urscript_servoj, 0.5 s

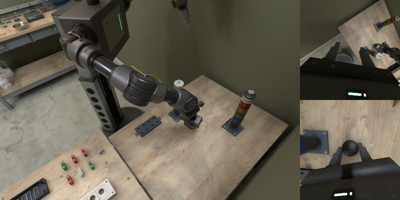R joints 85 28 -126 74 -34 12 -108, 612 -234 39, 11 29 -95, 94 -34 1, 49. L joints 144 12 -115 111 -66 23 16, 508 111 483, 38 6 -92, 17 -99 1, 62. Torso joints 774. Base. Camera 599 -815 862, -24 63 -73, 96 27 -8
servoj([1.4843, 0.4849, -2.2059, 1.2834, -0.5938, 0.2037, -1.8847]) # right
rq_move(142) # right
servoj([2.5116, 0.2092, -2.0050, 1.9440, -1.1539, 0.3962, 0.2746]) # left
rq_move(111) # left
set_torso([0.774])
set_base([0.000, 0.000, 0.0000])

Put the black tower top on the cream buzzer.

servoj([1.7038, 0.6556, -2.1702, 1.6347, -0.7383, 0.1452, -1.7917]) # right
rq_move(154) # right
servoj([2.5121, 0.2098, -2.0046, 1.9451, -1.1539, 0.3960, 0.2755]) # left
set_base([0.000, 0.000, 0.0005])
